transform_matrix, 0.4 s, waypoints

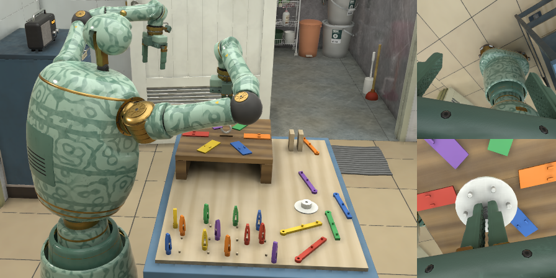R 435 -268 195, 0 0 -100, 67 -74 0, 6. L 529 259 217, -10 0 -99, 0 -100 0, 110. Base. Camera -664 -1370 864, 61 66 -44, 74 -68 1
right matrix: 0.739 0.674 -0.003 0.435 0.674 -0.739 0.001 -0.268 -0.002 -0.003 -1.000 0.195; gripper: 0.006
left matrix: 0.995 0.001 -0.103 0.529 0.001 -1.000 0.002 0.259 -0.103 -0.002 -0.995 0.217; gripper: 0.110
base: 0.000 0.000 0.000

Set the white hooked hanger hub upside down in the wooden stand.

right matrix: 0.741 0.672 -0.002 0.438 0.672 -0.741 -0.002 -0.268 -0.003 0.000 -1.000 0.153; gripper: 0.000
left matrix: 0.995 0.001 -0.103 0.529 0.001 -1.000 0.002 0.259 -0.103 -0.002 -0.995 0.216
base: 0.000 0.000 0.001
